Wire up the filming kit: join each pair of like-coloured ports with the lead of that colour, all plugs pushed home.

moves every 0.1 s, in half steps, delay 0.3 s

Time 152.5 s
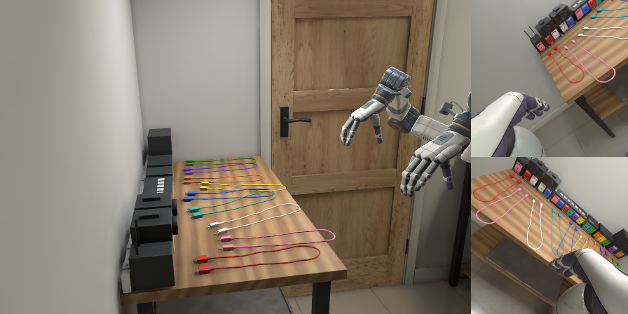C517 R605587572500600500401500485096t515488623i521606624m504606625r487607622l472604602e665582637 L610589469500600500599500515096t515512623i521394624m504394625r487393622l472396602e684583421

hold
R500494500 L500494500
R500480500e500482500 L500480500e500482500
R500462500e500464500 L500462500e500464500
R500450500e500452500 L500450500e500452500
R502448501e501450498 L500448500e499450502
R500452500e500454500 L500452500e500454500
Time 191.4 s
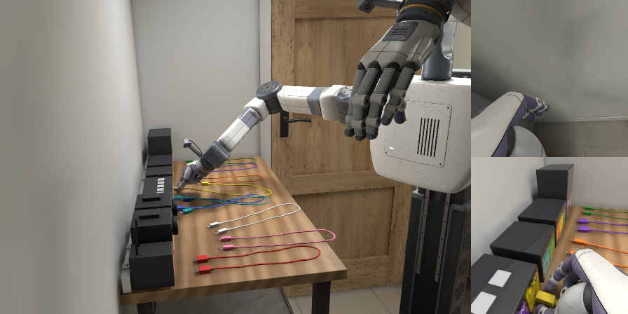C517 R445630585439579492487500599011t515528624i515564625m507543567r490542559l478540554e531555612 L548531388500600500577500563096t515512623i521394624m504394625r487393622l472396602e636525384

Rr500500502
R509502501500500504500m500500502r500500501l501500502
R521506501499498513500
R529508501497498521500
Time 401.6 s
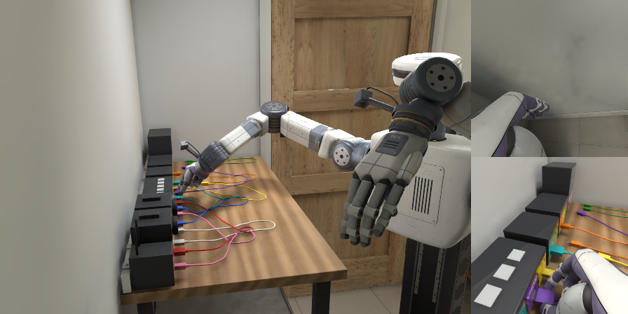C517 R447629575444582493488500599005t510533623i516562626m506545562r490543555l478542551e532573610 L548570388500600500577500563096t515512623i521394624m504394625r487393622l472396602e636564384

Rt506520493i504475490
R493504496t502508498i501490497
Rt500499500i501501500
Rt500497500i501503500
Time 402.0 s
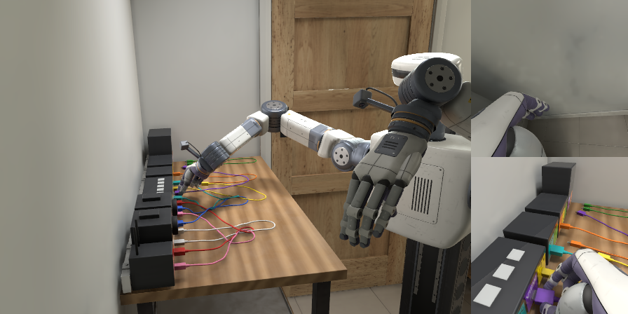C517 R447629575444582493488500599005t510533623i516562626m506545562r490543555l478542551e533572610 L548570388500600500577500563096t515512623i521394624m504394625r487393622l472396602e636564384

Rt501495500i501504500
Rt503494501i500504500m500499505r500499502l500499501
Rt504496501m500499506r500498506l501498505
Ri499501499m500500506r500498504l500499504
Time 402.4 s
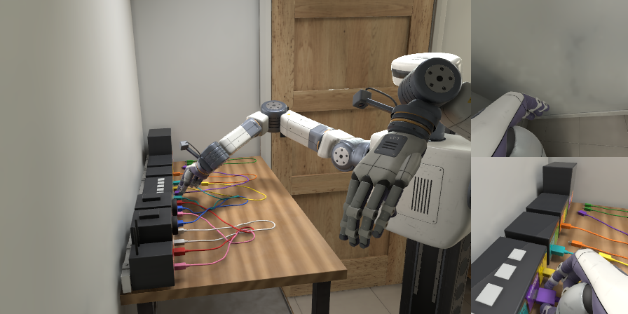C517 R446629574443582492487500599009t510531623i516565626m506545562r490543555l478542551e532572610 L548570388500600500577500564096t515512623i521394624m504394625r487393622l472396602e636564384

Rt502499501m500500506r500499507l501499506
Rm500500502
R503500499t501500500m500500502r500500504l501499504
Ri500499500m500500502r500500502l500500502
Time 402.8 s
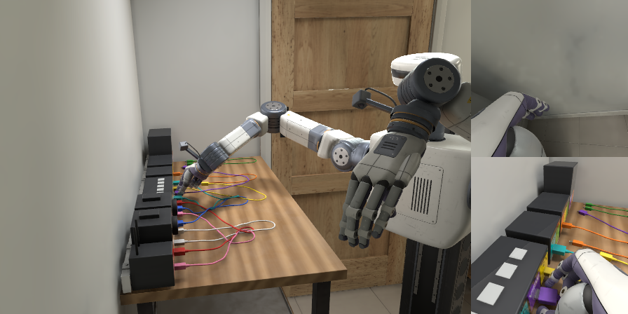C517 R446630574443582492487500599015t513526624i516569626m506544568r490541560l478540554e532573610 L548570388500600500577500564096t515512623i521394624m504394625r487393622l472396602e636564384

R504500500t501500500r500500502
R514502504498498511500m500500502
R527506509496498526500m500500502
R535506512495498535500
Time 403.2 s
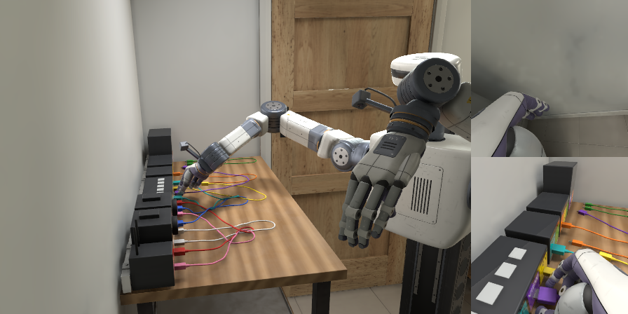C517 R446630574443582492487500599015t514526624i515568625m506544571r490541565l479539559e532572610 L547570388500600500577500563096t515512623i521394624m504394625r487393622l472396602e636564384

R533506511496496533500
R520504505497498521500
hold
R500502500
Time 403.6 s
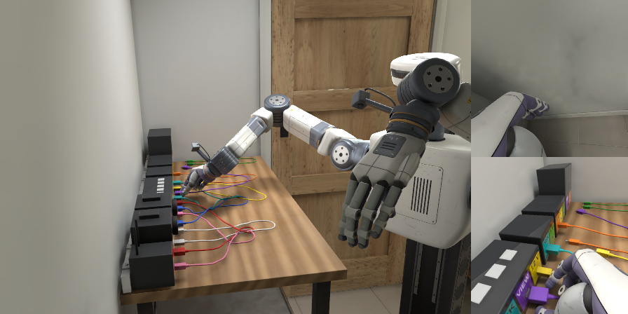C517 R450630576432573490486500599015t515526624i515568625m507544574r490541566l479539559e537566612 L548570388500600500577500563096t515512623i521394624m504394625r487393622l472396602e636564384

hold
hold
R501502503t500505500i500496500
hold
